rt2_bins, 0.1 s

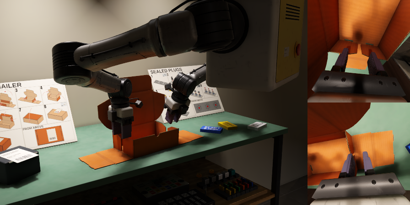R 406 -185 97, 43 -13 -89, -29 -96 0, 24. L 485 47 83, 0 0 -100, -96 28 0, 53. Base. Camera -285 900 442, 57 -79 -21, -81 -58 -2

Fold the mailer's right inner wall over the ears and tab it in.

0 125 119 127 135 150 129 254 128 128 128 128 128 128 109 128 128 128
